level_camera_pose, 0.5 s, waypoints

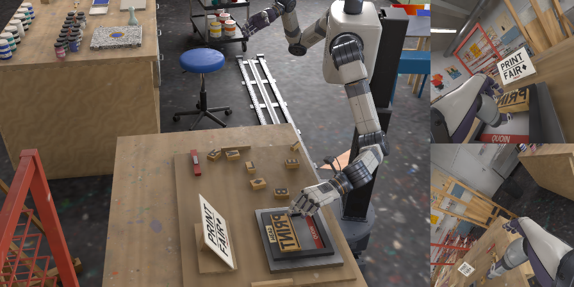R 160 732 1879, -26 14 -95, -89 35 29, 96, tips 15 -12 123, 21 106 124, 4 106 125, -13 107 122, -28 104 102. L 238 1003 1013, -52 84 -17, 74 54 40, 33, tips 15 -13 125, 15 -79 126, 6 -44 74, -10 -40 66, -22 -39 60. Base. Camera 1092, -1 58 81, 100 2 0
R540683720474514405411535529096t500500500i500500500m500500500r500500500l500500500 L560751503448584483574554540033t500500500i500500500m500500500r500500500l500500500 B500500500

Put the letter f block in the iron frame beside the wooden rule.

L569751526460592500540518590033i499499500l501500499
